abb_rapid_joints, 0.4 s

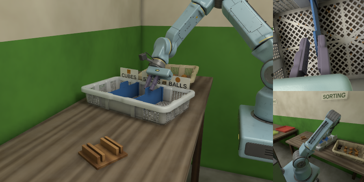R joints 38 41 47 117 23 28 69, 544 95 96, 18 64 -74, 97 -26 1, 16. Torso joints 461. Base. Camera 245 989 374, 35 -89 -30, -93 -36 0
MoveAbsJ [37.8,41.3,46.9,116.5,22.6,27.8,69.4], vmax, fine, tool0;
g_MoveTo 16.0;
Set_torso [461.4];
Set_base [0.0,0.0,0.0];

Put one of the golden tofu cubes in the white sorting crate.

MoveAbsJ [40.1,29.4,47.3,111.6,19.4,44.8,70.8], vmax, fine, tool0;
Set_base [0.2,0.0,0.0];
